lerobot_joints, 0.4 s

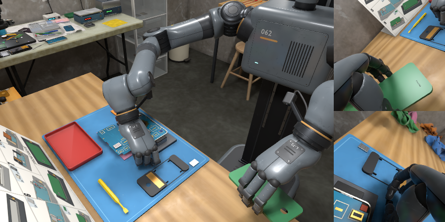R joints 56 54 -49 90 96 -66 -37, 623 -142 805, -1 -3 -100, 26 96 -3, 1, tips 17 33 108, 25 56 110, 6 45 63, -14 43 57. L joints 61 76 -50 105 -102 63 -155, 569 164 911, -1 1 -100, -94 34 1, 67, tips 17 -6 124, 28 -90 125, 6 -90 125, -16 -90 121. Torso joints 521. Camera 933 226 1355, -58 -54 -61, -67 74 -1
{"right_j1.pos": 55.5, "right_j2.pos": 53.7, "right_j3.pos": -49.1, "right_j4.pos": 89.6, "right_j5.pos": 95.5, "right_j6.pos": -66.0, "right_j7.pos": -36.6, "right_grip.pos": 1, "right_thumb_x.pos": 17.0, "right_thumb_y.pos": 33.4, "right_thumb_z.pos": 107.7, "right_index_x.pos": 24.8, "right_index_y.pos": 56.5, "right_index_z.pos": 109.7, "right_middle_x.pos": 5.6, "right_middle_y.pos": 44.6, "right_middle_z.pos": 63.5, "right_ring_x.pos": -13.5, "right_ring_y.pos": 42.5, "right_ring_z.pos": 57.0, "left_j1.pos": 61.0, "left_j2.pos": 75.9, "left_j3.pos": -49.6, "left_j4.pos": 104.8, "left_j5.pos": -102.3, "left_j6.pos": 63.0, "left_j7.pos": -155.3, "left_grip.pos": 70, "left_thumb_x.pos": 17.1, "left_thumb_y.pos": -6.1, "left_thumb_z.pos": 123.6, "left_index_x.pos": 27.5, "left_index_y.pos": -90.0, "left_index_z.pos": 124.5, "left_middle_x.pos": 5.6, "left_middle_y.pos": -90.2, "left_middle_z.pos": 124.5, "left_ring_x.pos": -16.5, "left_ring_y.pos": -90.3, "left_ring_z.pos": 121.3, "t1.pos": 520.7}

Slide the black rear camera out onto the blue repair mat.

{"right_j1.pos": 56.0, "right_j2.pos": 54.1, "right_j3.pos": -48.7, "right_j4.pos": 90.0, "right_j5.pos": 96.0, "right_j6.pos": -66.9, "right_j7.pos": -36.1, "right_grip.pos": 6, "right_thumb_x.pos": 17.1, "right_thumb_y.pos": 30.3, "right_thumb_z.pos": 107.7, "right_index_x.pos": 24.8, "right_index_y.pos": 59.6, "right_index_z.pos": 109.7, "right_middle_x.pos": 5.6, "right_middle_y.pos": 44.6, "right_middle_z.pos": 64.2, "right_ring_x.pos": -13.4, "right_ring_y.pos": 42.6, "right_ring_z.pos": 57.8, "left_j1.pos": 61.0, "left_j2.pos": 76.0, "left_j3.pos": -49.6, "left_j4.pos": 104.9, "left_j5.pos": -102.2, "left_j6.pos": 63.0, "left_j7.pos": -155.2, "left_grip.pos": 54, "left_thumb_x.pos": 17.4, "left_thumb_y.pos": -19.2, "left_thumb_z.pos": 123.3, "left_index_x.pos": 29.5, "left_index_y.pos": -83.0, "left_index_z.pos": 125.6, "left_middle_x.pos": 5.6, "left_middle_y.pos": -85.6, "left_middle_z.pos": 124.3, "left_ring_x.pos": -18.5, "left_ring_y.pos": -88.6, "left_ring_z.pos": 121.1, "t1.pos": 520.7}
